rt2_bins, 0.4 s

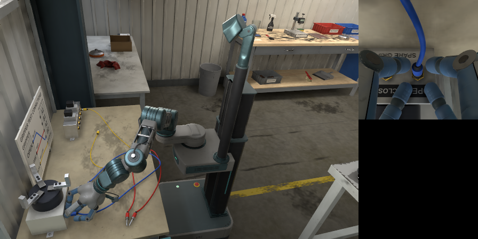R 648 429 66, 69 4 -72, 47 74 49, 34, tips 0 -27 157, 27 0 157, 0 26 157, -26 0 157. Base. Camera 417 1074 928, -20 -80 -56, -98 19 7

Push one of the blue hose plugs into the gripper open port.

0 106 125 158 128 128 130 193 128 128 128 128 128 128 128 127 128 130 128 128 128 128 128
